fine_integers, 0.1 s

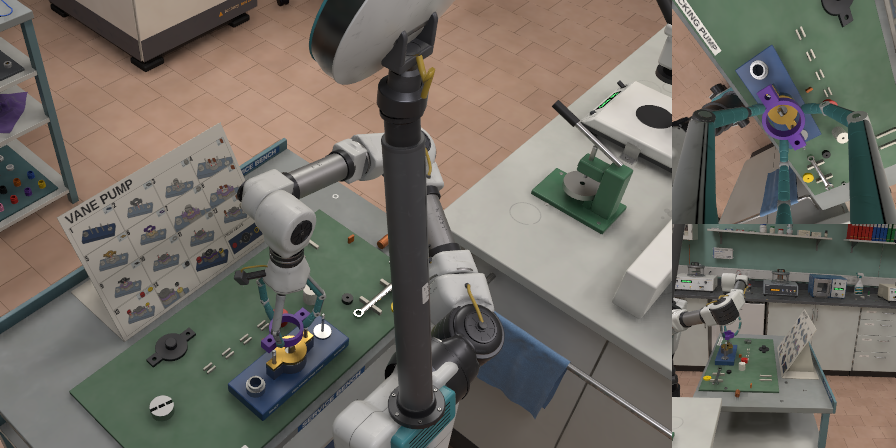R 373 -44 148, 0 0 -100, 50 -87 0, 61, tips 0 -37 199, 31 18 199, -32 19 199. Camera -281 596 1375, 45 -53 -72, -73 -68 5
37319,-4408,14845,-30323,-8099,-69,6067,0,-3712,19888,3129,1810,19932,-3197,1852,19940

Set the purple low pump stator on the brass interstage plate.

36722,-5080,14145,-30326,-8218,36,4593,0,-2334,19614,1499,768,19533,-1494,688,19539
